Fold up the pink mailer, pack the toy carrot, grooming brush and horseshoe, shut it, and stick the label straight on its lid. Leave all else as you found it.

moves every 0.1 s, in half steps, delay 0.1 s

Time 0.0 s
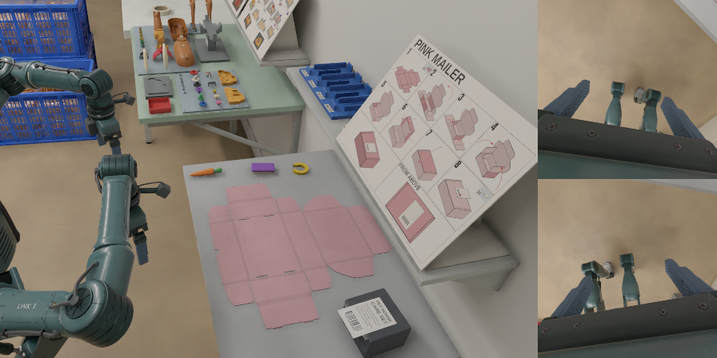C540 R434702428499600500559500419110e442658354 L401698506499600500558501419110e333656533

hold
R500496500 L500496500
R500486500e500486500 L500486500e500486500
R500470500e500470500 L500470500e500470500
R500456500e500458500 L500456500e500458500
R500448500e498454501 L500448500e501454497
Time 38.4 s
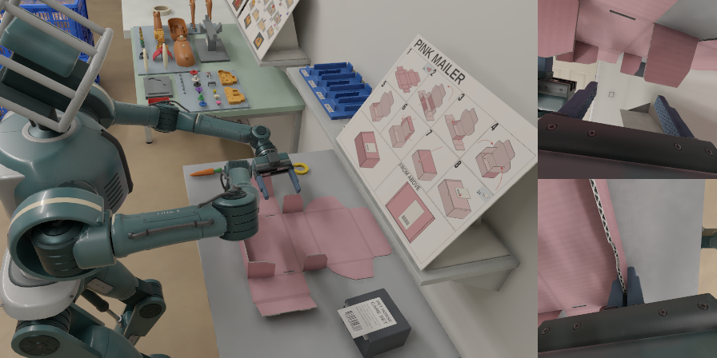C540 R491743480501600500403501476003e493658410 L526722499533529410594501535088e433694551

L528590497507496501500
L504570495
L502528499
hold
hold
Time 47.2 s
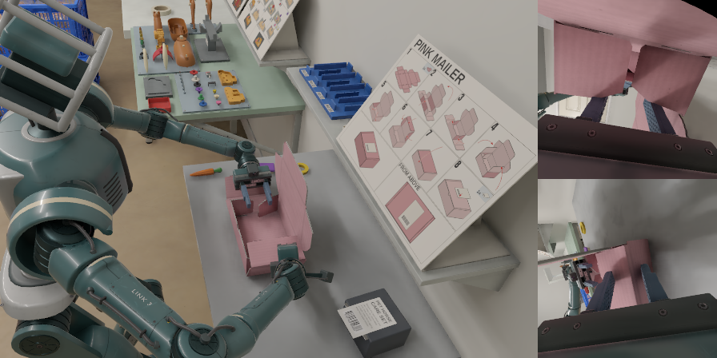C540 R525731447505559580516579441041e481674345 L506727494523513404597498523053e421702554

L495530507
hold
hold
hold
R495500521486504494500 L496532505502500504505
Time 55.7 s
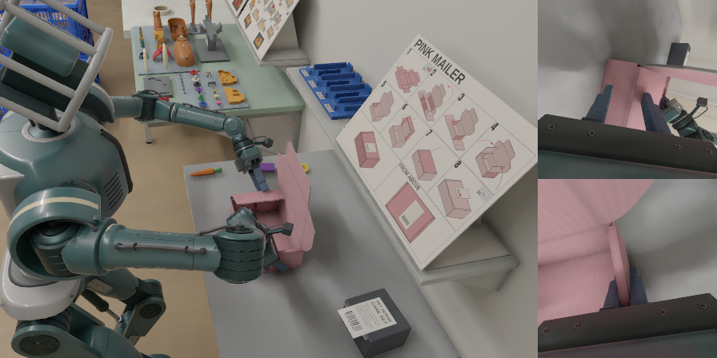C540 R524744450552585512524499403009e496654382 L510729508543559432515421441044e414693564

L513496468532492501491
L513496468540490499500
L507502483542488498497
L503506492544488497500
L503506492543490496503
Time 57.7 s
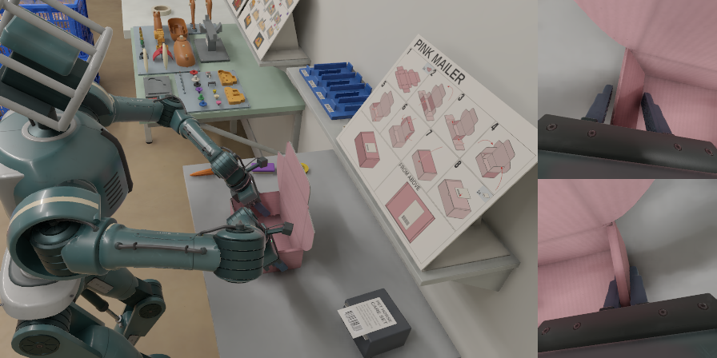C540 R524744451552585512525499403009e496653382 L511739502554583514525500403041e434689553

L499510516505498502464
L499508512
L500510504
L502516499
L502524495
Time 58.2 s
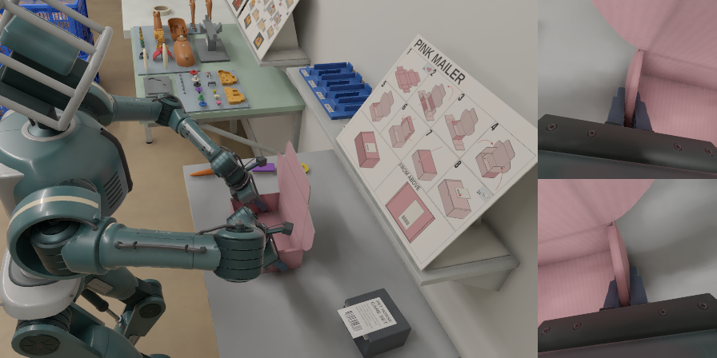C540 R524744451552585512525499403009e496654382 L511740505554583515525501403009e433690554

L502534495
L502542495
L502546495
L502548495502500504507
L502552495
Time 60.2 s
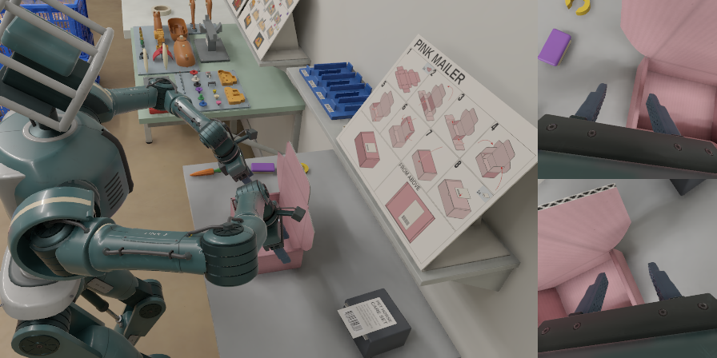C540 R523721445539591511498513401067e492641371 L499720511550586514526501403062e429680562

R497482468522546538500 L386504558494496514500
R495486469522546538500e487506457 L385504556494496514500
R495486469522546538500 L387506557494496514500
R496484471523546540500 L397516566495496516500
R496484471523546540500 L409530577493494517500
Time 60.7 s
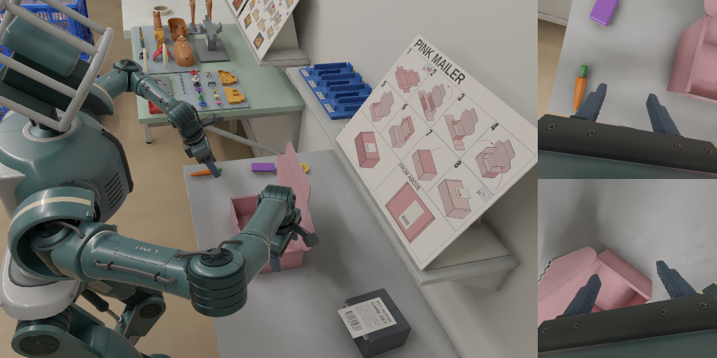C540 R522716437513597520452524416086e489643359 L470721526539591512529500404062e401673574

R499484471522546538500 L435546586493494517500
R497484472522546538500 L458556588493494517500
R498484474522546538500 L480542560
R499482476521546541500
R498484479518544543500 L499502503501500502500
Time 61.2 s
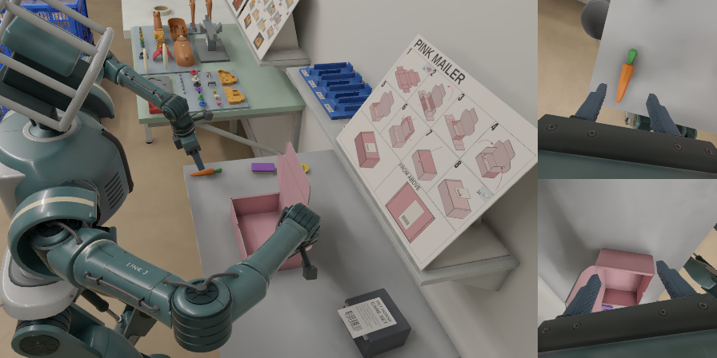C540 R522711430492592539415514449086e484648348 L457731545527596509533499406062e378663576

R501484484516542544500
R502486490515542546500 L502500499
R503484494513540547500e497510495
R504486495513538550500e499508498
R504486500511538551500
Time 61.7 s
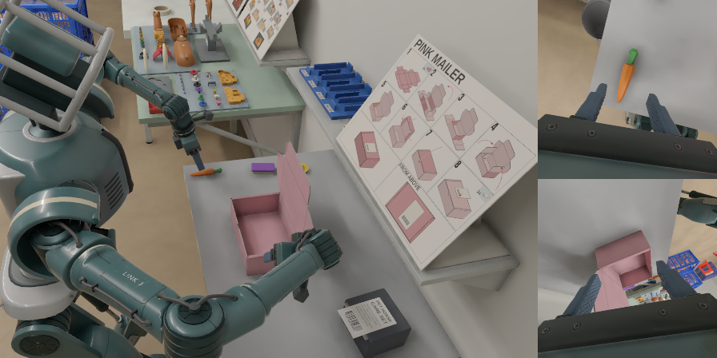C540 R522707426475578558403480485086e481652343 L457731545526596509533500406062e379663576

R504488503509538552500
R505486504509536552500
R507486505509534552500
R508488507510534553500
R507488510510532553500
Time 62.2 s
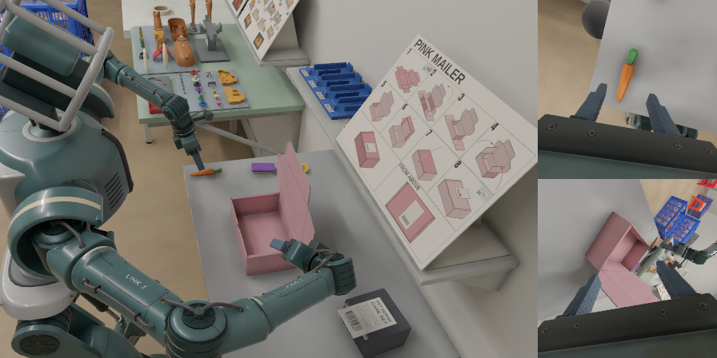C540 R524703427466557575423438512086e482656343 L457731545526596509533500406062e379663576

R508488511508532554500
R511488512508532554500
R512488514508532554500
R514488513508530554500e500512500
R514488513509530556500e499510498
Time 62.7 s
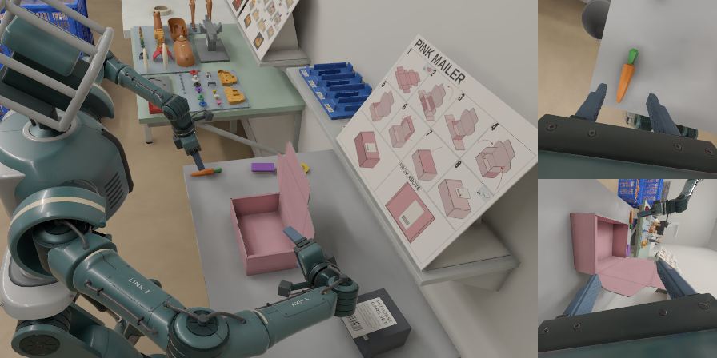C540 R526700430467533589468408522086e482661344 L457731545526596509533500406062e379663576

R515488515509530556500
R514490513507530557500
R515490512507530557500
R515490512508530554500
R517490511508530554500
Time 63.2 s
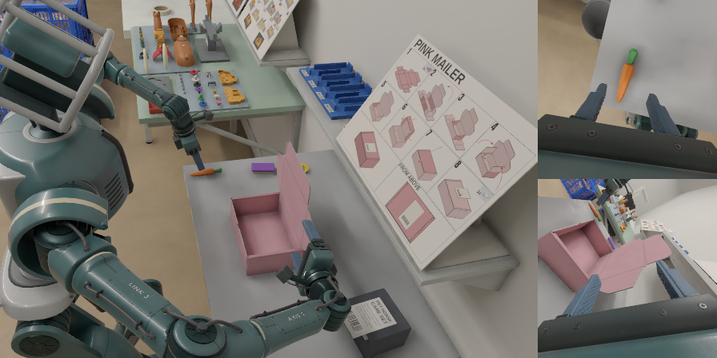C540 R530697434482512598523404516086e481664342 L457731545526596509533500406062e379664576

R517492511509530556500
R517492511509530556500
R515494512507528553500e488498486
R511496508503518532500e494494492
R505498502501506511500
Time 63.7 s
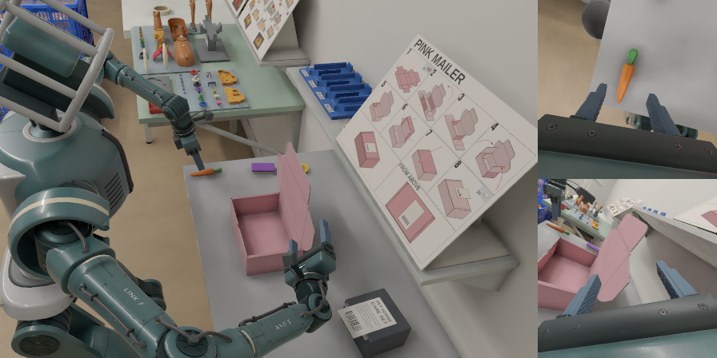C540 R534696437506501600568426497086e477665338 L457731545526596509533500406062e379664576

hold
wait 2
R500500500500500500500
L500498500
L499498498
hold
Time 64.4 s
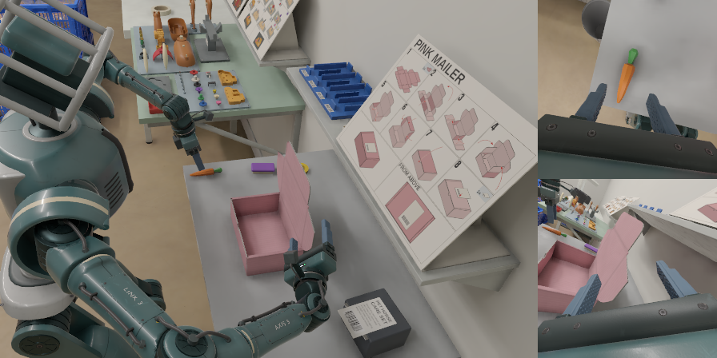C540 R535696437507501600569428496086e477665338 L457731545526596509533500406062e379663576

hold
hold
L506522508500506500500
L513542516500510500500
L516554514500508500500
L516552510500504500476
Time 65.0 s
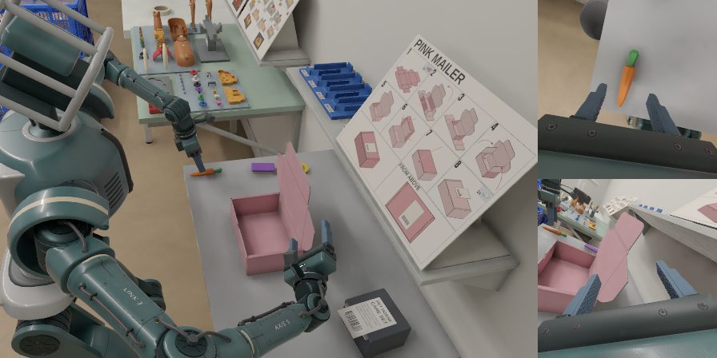C540 R535696437507501600569427496086e477665338 L459735546526596508530500405062e380664576

L511540503
L506524503
L503512501
hold
hold
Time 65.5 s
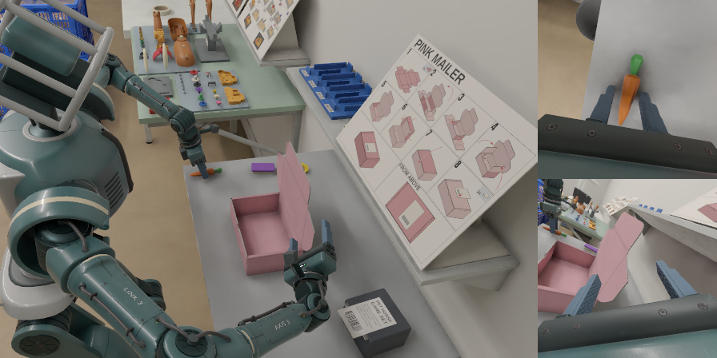C540 R535696437507501600569427496086e477665338 L461744547526596508528500404038e383668576

L500500500500500500462
hold
hold
hold
hold
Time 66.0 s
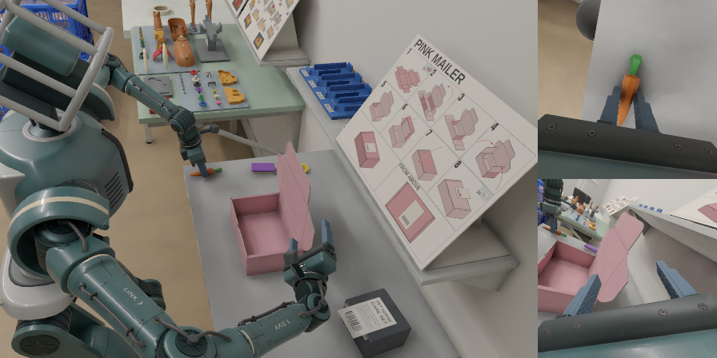C540 R535696437507501600569427496086e477665338 L461744547526596508528500404021e383668576

hold
L497492499
L486454496
L478418493
L483434493
hold
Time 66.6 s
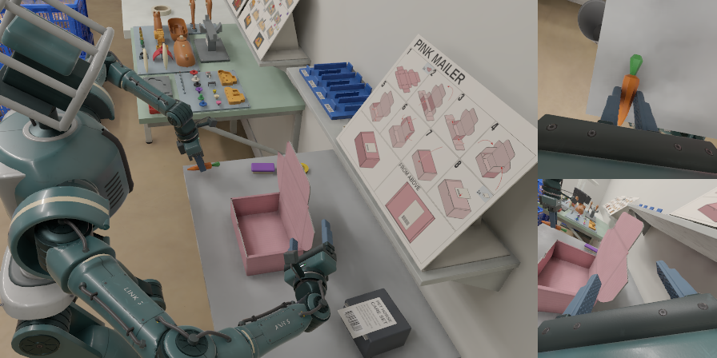C540 R535696437507501600569427496086e477665338 L459736547527596508528500404020e379664576

L500500500
hold
L502496495
L512470462
L523446427e556516504
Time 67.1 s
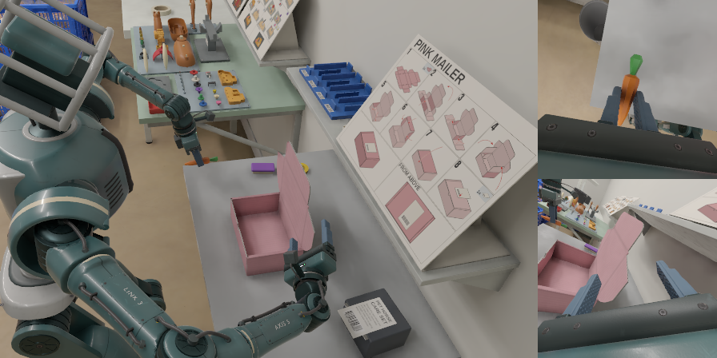C540 R535696437507501600569427496086e477665338 L458732546526596508528500404020e378663576

L537442406500502500500e589530501
L548456402e613536495
L561478400
L570490405500502500500
L574496405
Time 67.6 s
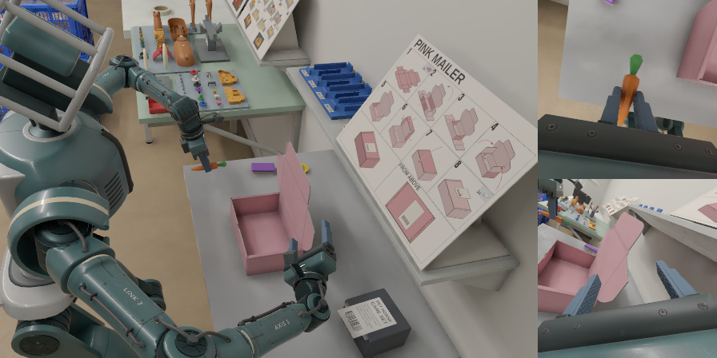C540 R535696437507501600569427496086e477665338 L468721524526596507527500404020e402671574

L574498405
L574498405
L574498405
L574498405500502500500
L574498405e590500414
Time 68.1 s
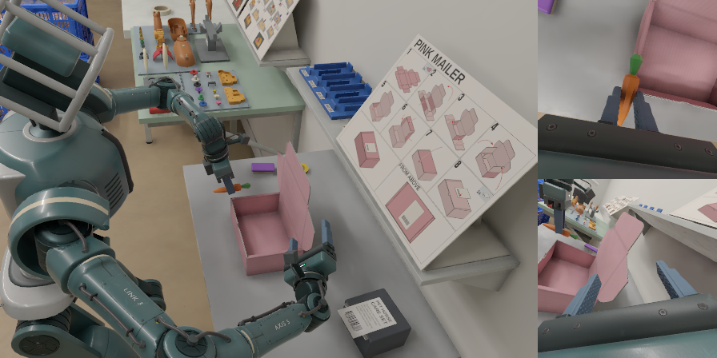C540 R535696437507501600569427496086e477665338 L487720498526596507527500404020e435679558

L575498406501502497500e579494413
L575498406e570494409
L574498405499502498500e562492407
L572504408
L564528419499502498500
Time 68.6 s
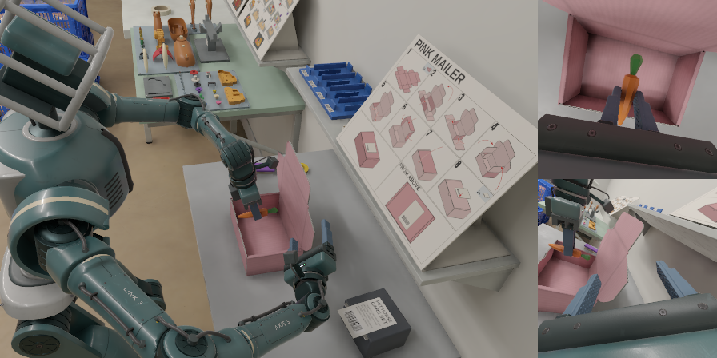C540 R535696437507501600569427496086e477665338 L506720473526596508525501403020e455678534

L552560436
L531592464
L511606487
L503584501
L500550504
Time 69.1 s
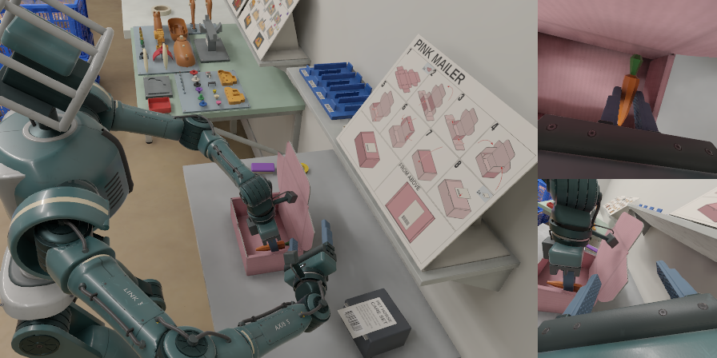C540 R535696437507501600569427496086e477665338 L517736459526596507525501403020e459685517

L499522503e497504504
L499512503500500500515
L501502502
hold
hold
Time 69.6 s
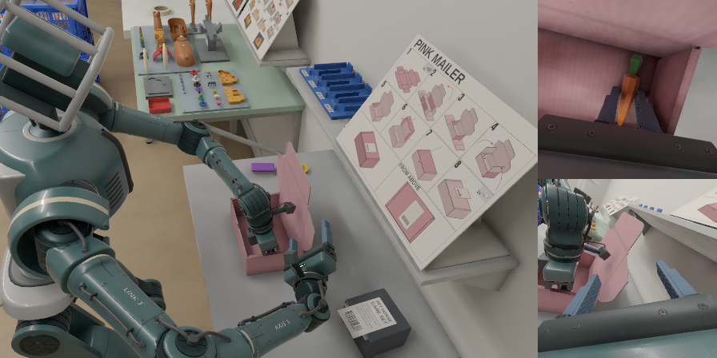C540 R535696437507501600569427496086e477665338 L517743459527596507525500403030e458687516

hold
L500496500
L500484500
L500442500
L498402505500500500540
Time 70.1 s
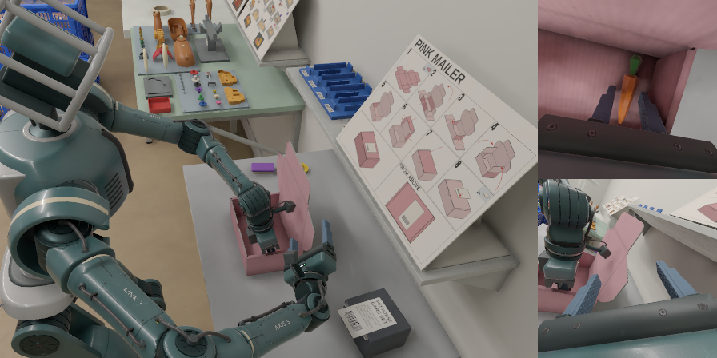C540 R535696437507501600569427496086e477665338 L517741459527596507525500403035e459687517

L492394531500502500500
L485414562e491460564
L477452593500504500500e473476586
L471482612500506500500e454492601
L468500623501506502500e441498603
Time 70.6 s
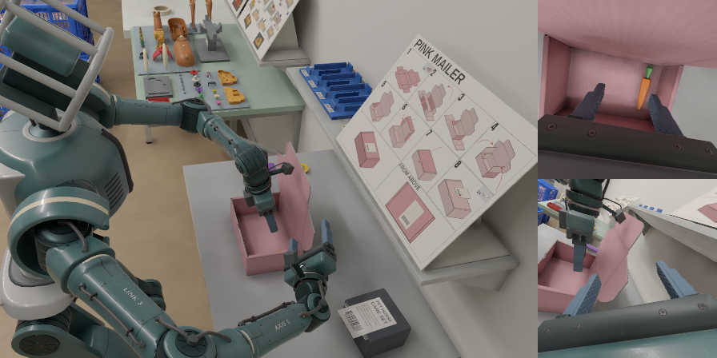C540 R535696437507501600569427496086e477665338 L513720474528596506522500402071e457677529

L468504625501504502500
L469504622501504502500
L469502622500506500500
L469500622500506500500
L468502623500506500500
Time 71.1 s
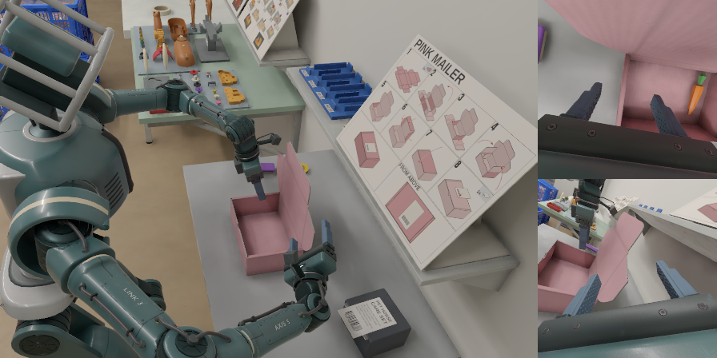C540 R535696437507501600569427496086e477665338 L505720509528596505517500401075e435677558

L469502622
L474504622501504502500e420480549
L489516621501506502500
L506530619500508500500
L524546614500508500500
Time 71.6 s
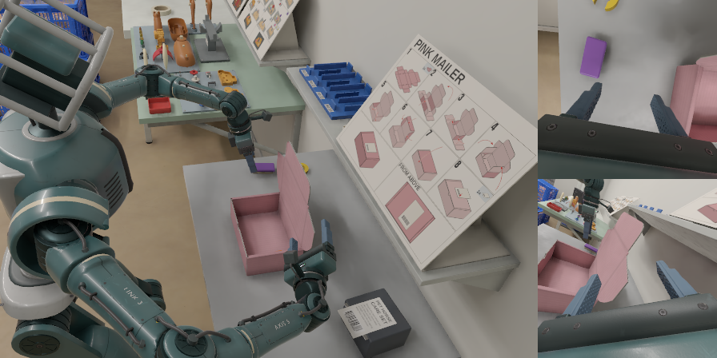C540 R535696437507501600569427496086e477665338 L501724541527596503511499401075e417674570

L535550601502508499500
L525534561
L511512521
L503500501
hold
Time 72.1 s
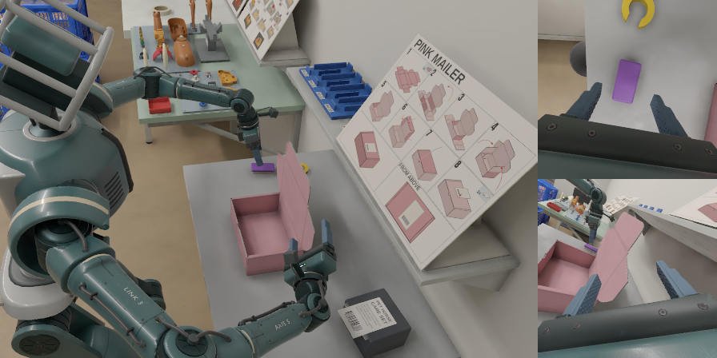C540 R535696437507501600569427496086e477665338 L506731555528596502507500400075e417676569

L502508499
L510544502
L520578503500500500482
L518570504
L511536503
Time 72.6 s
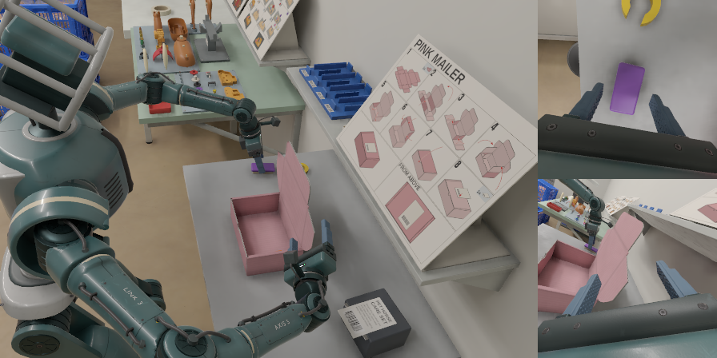C540 R535696437507501600569428496086e477665338 L509743555527596502507500400062e420680566

L503510501
hold
hold
L500500500500500500460
L500500500500500500460
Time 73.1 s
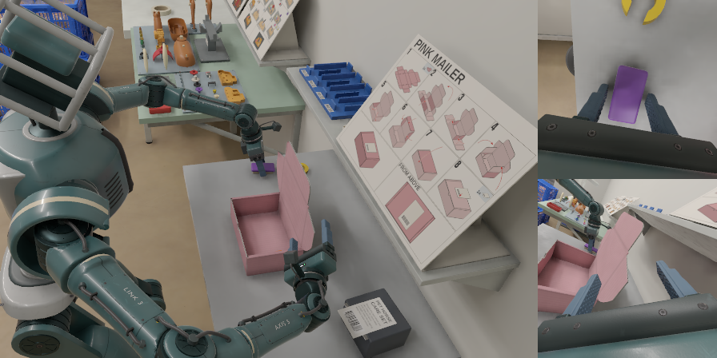C540 R535696437507501600569427496086e477665338 L509744555528596502508500400053e420681566

L500500500500500500460
L500500500500500500460
L500500500500500500490
L500500500500500500490
L497492499500500500490
L487454498
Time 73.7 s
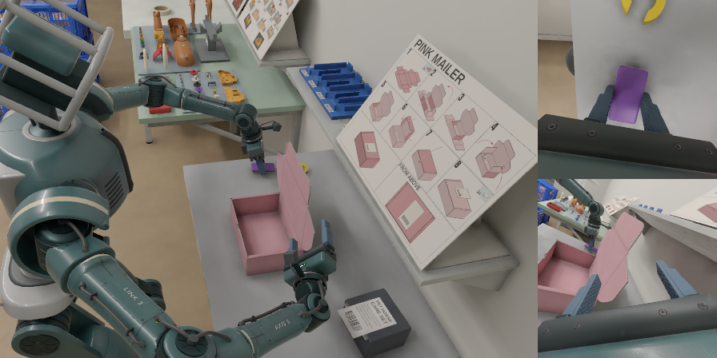C540 R535696437507501600569427496086e477665338 L509744555528596502507500400041e420681566

L478420498e477464521
L481434499e486466516
Le492488506
hold
hold
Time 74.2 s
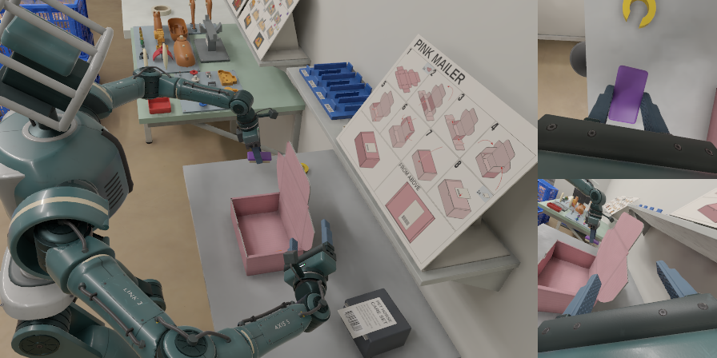C540 R535696437507501600569427496086e477665338 L506732555528596502508500400041e417676569

L483472459500498500500
L468448417500494500500
L467442393500492500500
L479454387498490501500
L500472380499492503500e557502475
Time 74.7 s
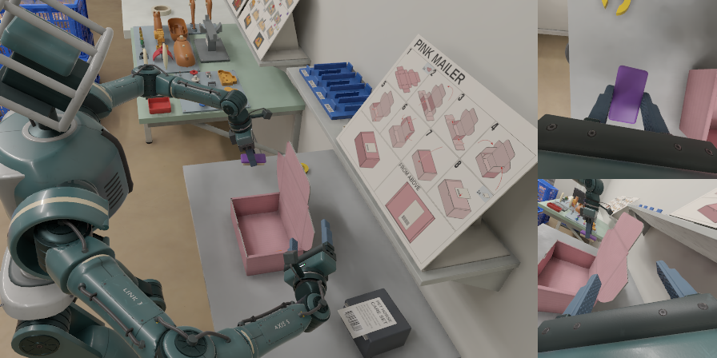C540 R535695437507501600569427496086e477665338 L500723539528596503512500401041e416674570

L519486377501494502500e577502462
L530494376500494500500
L531496378498494501500
L531498378498494501500
L531498378499494498500
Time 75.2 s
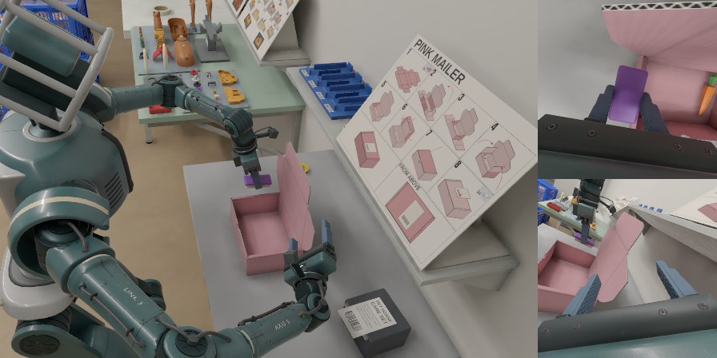C540 R535696437507501600569427496086e477665338 L505720507527596505518500402041e435676559

L531498378499494498500
L530500380500494500500e571500411
L528524390500494500500e556506414
L523554411499494498500
L513592448
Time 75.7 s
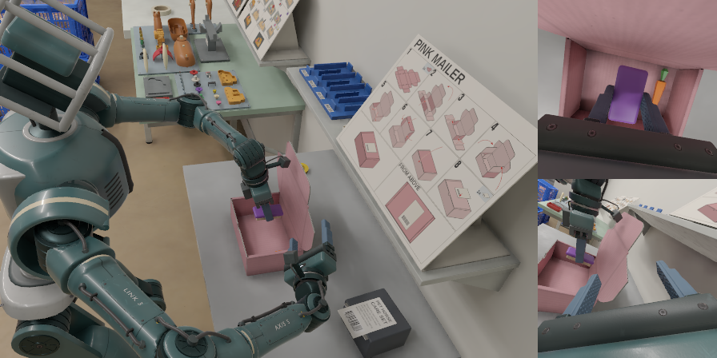C540 R535696437507501600569427496086e477665338 L512723476526596507524501403041e454678536

L506608481
L500588500
L499552503
L499522503
L498510501500500500515
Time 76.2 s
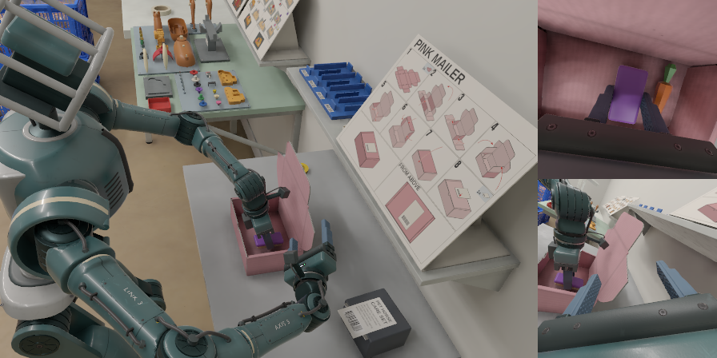C540 R535696437507501600569427496086e477665338 L514743472527596507525500403041e454688529

hold
hold
hold
L500498500
L500494500
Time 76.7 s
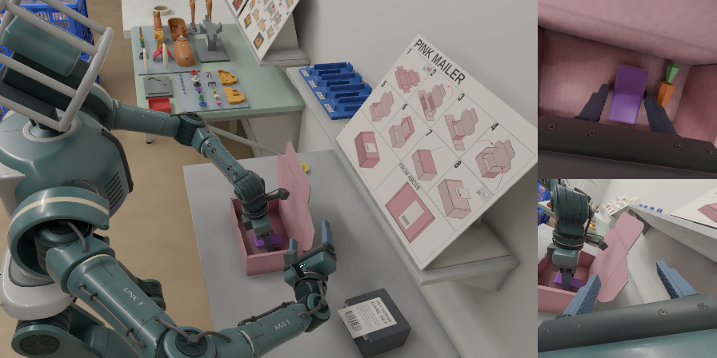C540 R535696437507501600569427496086e477665338 L513743472527596507525500403056e454688529

L500484500
L501446502e510470506
L500406504500500500532e514452513
L493396526
L485414553502500499500
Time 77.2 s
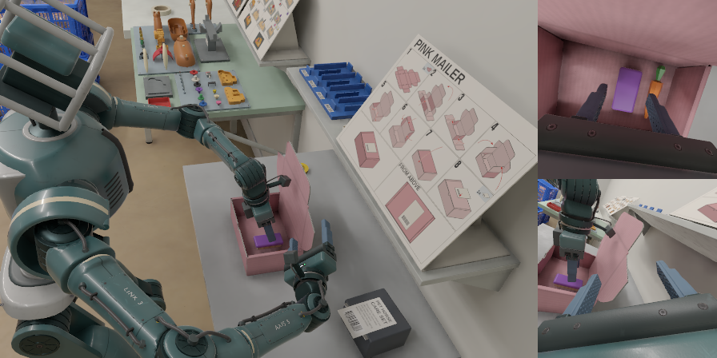C540 R535696437507501600569427496086e477665338 L513729473527596506525499403064e455683530

L479450585
L473482604501500497500
L470500615
L471502617501500497500e426490584
L470502615
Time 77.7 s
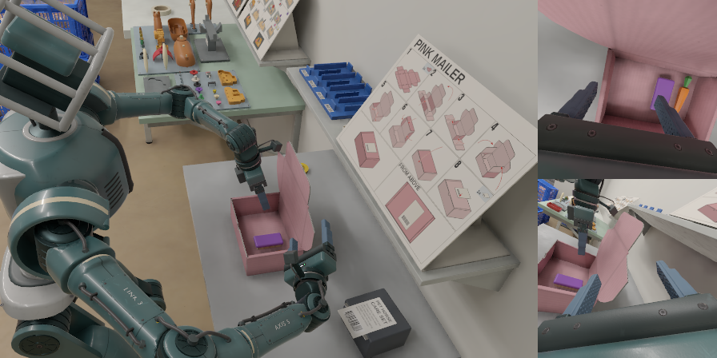C540 R535696437507501600569427496086e477665338 L507720497529595507525500403088e445678548

L472500614501500497500
L473502616503500496500
L480504617
L506510610501500497500
L540516601501500497500
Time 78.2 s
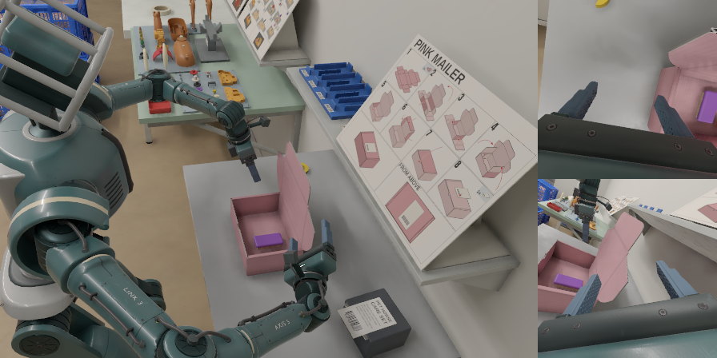C540 R535695437507501600569427496086e477665338 L502721528532594508525500403088e424675566

L571522587e514500493
L588526573502500499500e544502477
L598526566503500496500e559502467
L597526564
L591524561503498496500
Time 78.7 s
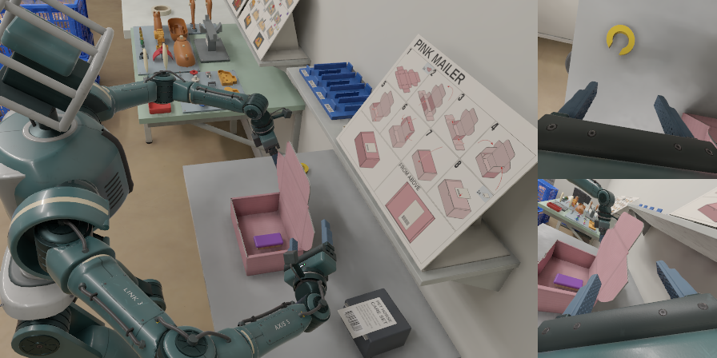C540 R535696437507501600569427496086e477665338 L522727548533594508524500403088e429675563

L586522556
L563516539
L532508517
L508500503
hold
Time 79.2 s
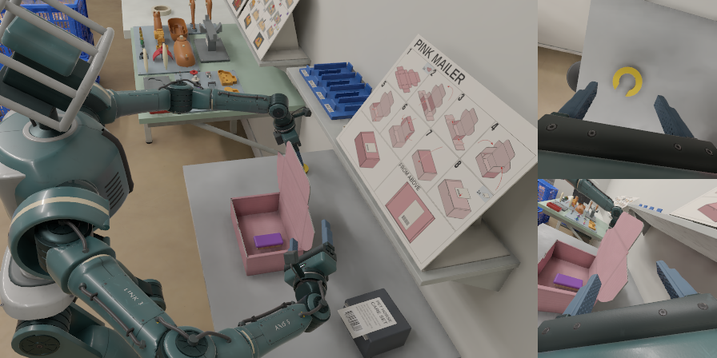C540 R535696437507501600569427496086e477665338 L537732558534594508525500403088e443676551

hold
L510526502
L523566506502500499482
L528576506
L518550504
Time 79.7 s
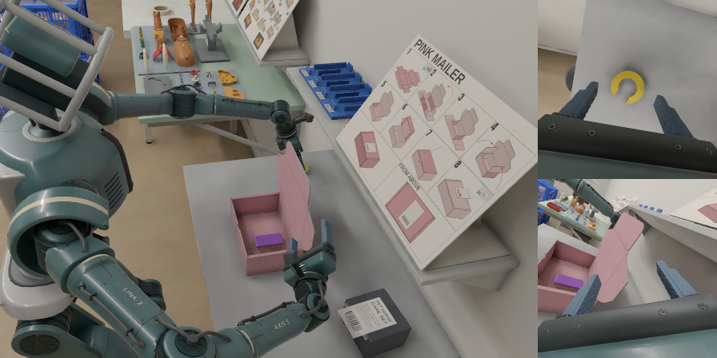C540 R535696437507501600569427496086e477665338 L541742559534593509525500403077e448680545

L508518503
hold
L500502500
L500502500500500500460
L500500500500500500460
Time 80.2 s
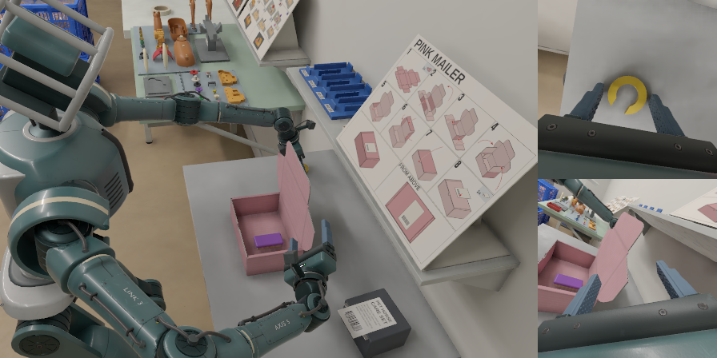C540 R535696437507501600569427496086e477665338 L542744559535593509525500403068e449680542

L500500500500500500460
L500500500500500500460
L500500500500500500490
L491472496500500500490
L475430491500500500490
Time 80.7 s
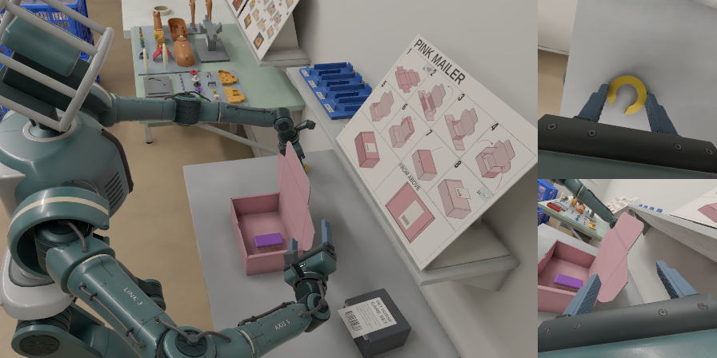C540 R535696437507501600569427496086e477665338 L541744559535593509525500403057e449680542

L472426494
L483460498
hold
hold
hold
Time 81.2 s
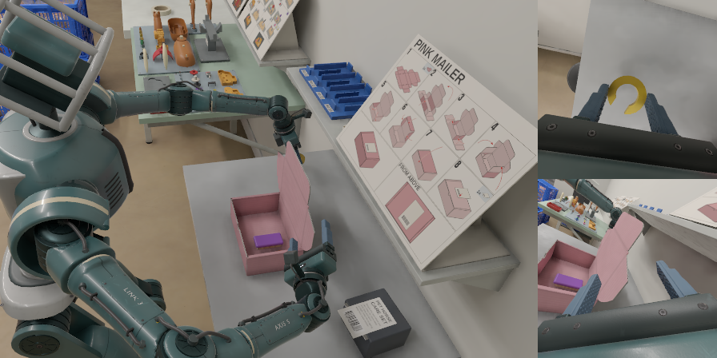C540 R535696437507501600569427496086e477665338 L537733558535593509525500403056e443677551

hold
hold
L467490476e468494533
L435478453498500501500e437496556
L410472441e426494561
R498500501 L404470433e426494552
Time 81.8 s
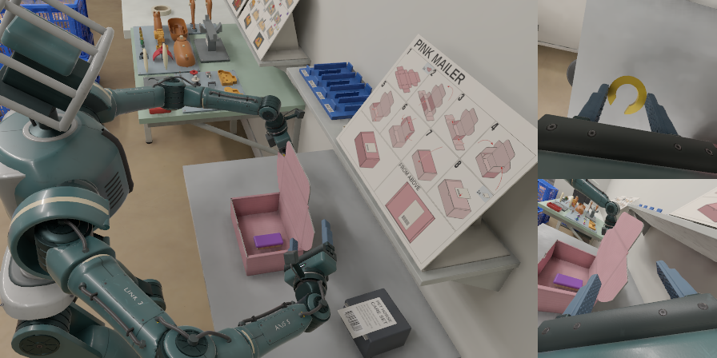C540 R535696437507501600569427496086e477665338 L529730552535593509525500403056e437677557

L399470429e431488545
L397468428
L410472419
L435476403
L472482386
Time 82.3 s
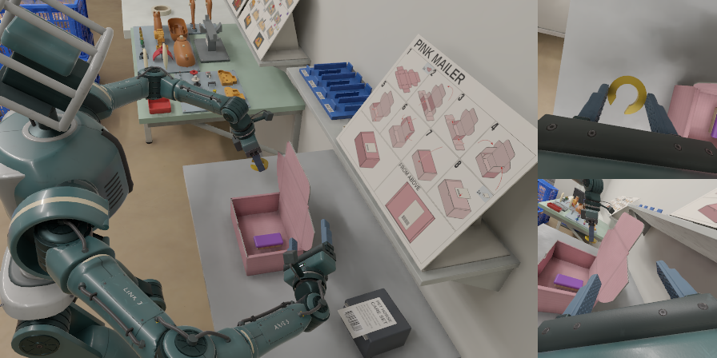C540 R535695437506501600569427496086e477665338 L504722533535593510525501403056e421675568

L506490377498500501500
L524496374e586512444
L530496376e589508433
L529510383e580510429
L527538396
